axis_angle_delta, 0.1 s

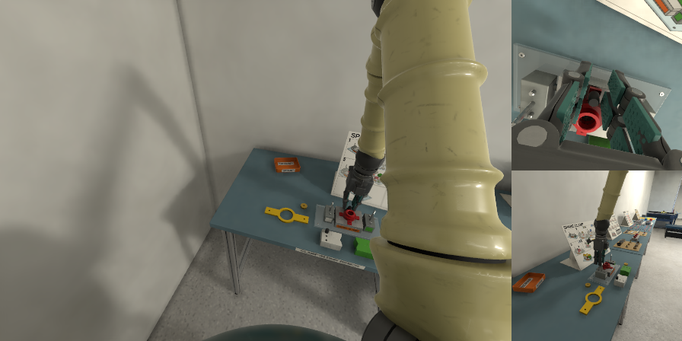R 499 -612 68, 1 0 -100, -65 -76 0, 24. Base. Camera 129 -34 698, 71 -30 -63, -39 -92 0

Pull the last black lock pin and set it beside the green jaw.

position: -0.1 0.0 -0.1; rotation: -0.01 -0.88 -0.47 0.1; gripper: 0.8
base: 0.0 0.0 0.0
